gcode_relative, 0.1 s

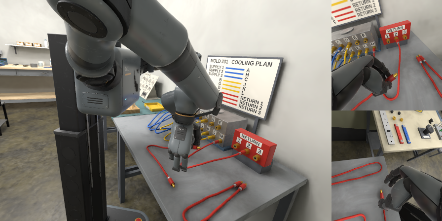R 375 -176 964, 12 48 -87, -23 -84 -49, 48, tips 17 15 123, 26 79 125, 6 79 124, -13 40 67. L 413 -19 932, 16 -34 -93, -65 -74 16, 9, tips 17 -35 122, 25 -61 124, 6 -59 124, -13 -42 57. Base. Camera 346 -657 1279, -10 95 -30, 99 13 8

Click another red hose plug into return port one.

T1 G91 G1 X-5.9 Y2.7 Z-7.0 A-2.3 B0.8 C-3.1 S47.3
T2 G91 G1 X3.5 Y8.4 Z0.7 A-0.9 B2.8 C1.8 S0.0
